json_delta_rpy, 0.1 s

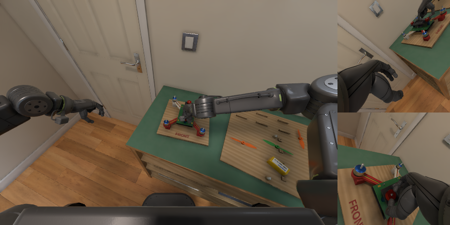R 485 -92 93, -1 0 -100, 97 23 -1, 11, tips 13 22 91, 16 54 92, 6 38 53, -9 36 47, -18 35 42. L 429 316 173, 0 0 -100, -87 50 0, 32, tips 13 -17 104, 20 -62 105, 5 -62 105, -8 -34 55, -18 -32 50. Base. Head 0 50. Camera 131 0 562, 64 0 -77, 0 -100 0

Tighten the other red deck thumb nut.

{"right": {"position": {"x": 0.0, "y": 0.7, "z": 0.1}, "grip": 0.18, "index": {"index_x": -0.3, "index_y": 0.9, "index_z": 0.2}}, "left": {"position": {"x": 0.0, "y": 0.4, "z": -0.1}}}
